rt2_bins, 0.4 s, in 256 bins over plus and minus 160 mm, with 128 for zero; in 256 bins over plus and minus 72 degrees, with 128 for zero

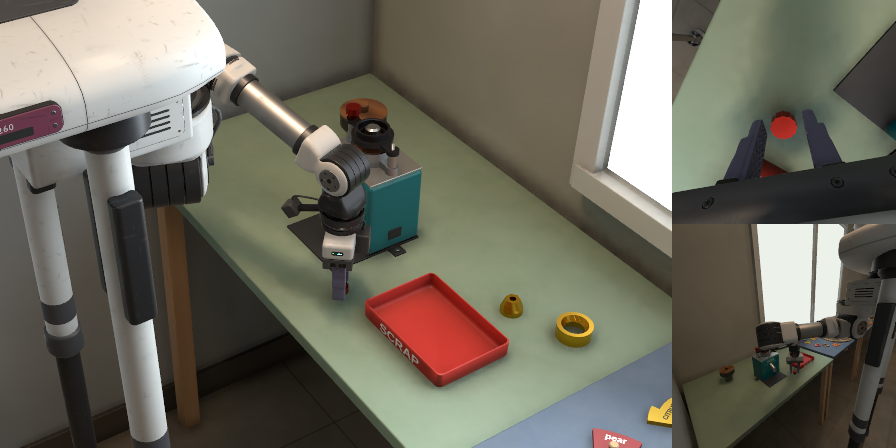R 542 28 26, 0 0 -100, 65 76 0, 38. Base. Camera -245 -1120 1212, 44 66 -61, 83 -55 2

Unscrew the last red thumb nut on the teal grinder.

0 129 128 142 128 128 126 166 128 128 128
